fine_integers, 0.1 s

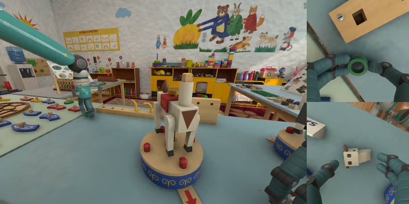R 372 -124 56, 0 0 -100, -59 81 0, 74, tips 0 -46 146, 12 45 147, -12 45 147. L 483 521 6, 0 0 -100, -34 -94 0, 29, tips 0 25 129, 12 -21 130, -12 -22 130. Base. Head 25 19. Camera 185 40 239, 86 40 -33, 42 -91 0
37192,-12440,5581,9800,-29832,25,7399,0,-4626,14573,1152,4482,14662,-1151,4484,14663,48256,52064,567,30932,-5352,63,2934,0,2471,12866,1151,-2108,13023,-1152,-2237,13003,0,0,0,4364,3362

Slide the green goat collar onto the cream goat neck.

37181,-12454,5603,9801,-29838,24,7418,0,-4683,14572,1152,4558,14659,-1151,4560,14660,48007,51175,3667,30753,-6294,61,1385,0,2195,12877,1151,-1951,13017,-1151,-1957,13003,1,-9,-1,4360,3360
